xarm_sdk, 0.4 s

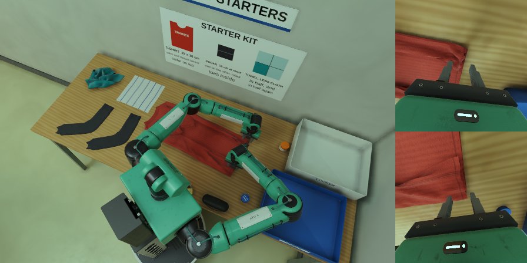R 509 -19 898, 0 2 -100, 43 -90 -2, 44. L 706 65 896, 0 0 -100, 41 -91 0, 43. Base. Camera -12 -297 2303, 31 37 -88, 80 -60 3
right.set_servo_cartesian([509.5, -18.7, 898.1, -179.1, -0.7, 25.4])
right.set_gripper_position(342)
left.set_servo_cartesian([706.2, 65.2, 896.4, -179.9, 0.1, 24.4])
left.set_gripper_position(331)
base.move(0.0, 0.0, 0.0)

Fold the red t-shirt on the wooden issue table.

right.set_servo_cartesian([510.3, -19.6, 892.3, -179.1, -0.7, 25.4])
left.set_servo_cartesian([706.6, 64.5, 890.3, -179.9, 0.1, 24.4])
